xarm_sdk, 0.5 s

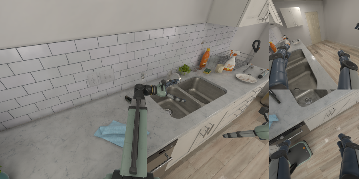R 540 92 1229, 20 39 -90, 88 -48 -1, 126, tips 0 -75 146, 12 74 147, -12 74 147. L 527 443 1236, 90 -42 -7, -43 -87 -24, 126, tips 0 75 145, 12 -74 147, -12 -74 147. Camera 3 76 1685, 40 69 -61, 87 -50 0
right.set_servo_cartesian([539.9, 92.3, 1228.9, -179.6, -25.8, 61.4])
right.set_gripper_position(850)
right.move_thumb(0.0, -74.9, 145.6)
right.move_index(11.5, 73.6, 146.8)
right.move_middle(-11.5, 73.6, 146.8)
left.set_servo_cartesian([527.2, 443.1, 1236.5, -105.9, -75.3, -99.7])
left.set_gripper_position(850)
left.move_thumb(0.0, 75.2, 145.4)
left.move_index(11.5, -74.1, 146.5)
left.move_middle(-11.5, -74.1, 146.5)

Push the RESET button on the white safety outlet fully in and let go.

right.set_servo_cartesian([540.1, 91.7, 1229.2, -179.6, -25.8, 61.4])
left.set_servo_cartesian([526.9, 467.6, 1232.4, -110.3, -76.5, -90.2])
